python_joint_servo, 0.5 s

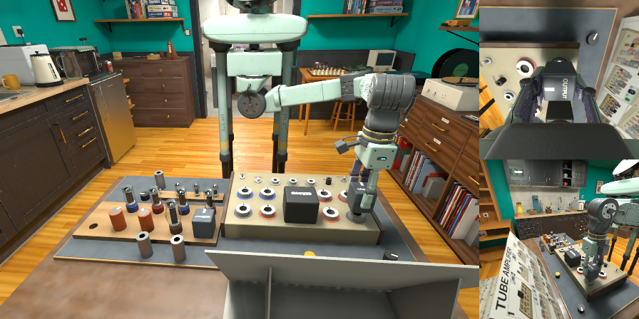R joints -76 102 80 91 77 100 75, 694 257 141, 0 0 -100, 100 -5 0, 49. Torso joints 619. Base. Camera 1203 -13 514, -88 -4 -48, -4 100 -2
arm.servo_j([-1.319, 1.788, 1.399, 1.586, 1.344, 1.738, 1.312])
arm.gripper.move(0.049)
torso.move(0.619)
base.move(0.000, 0.000, 0.000)

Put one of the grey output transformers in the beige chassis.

arm.servo_j([-1.327, 1.765, 1.418, 1.606, 1.365, 1.715, 1.307])
arm.gripper.move(0.040)
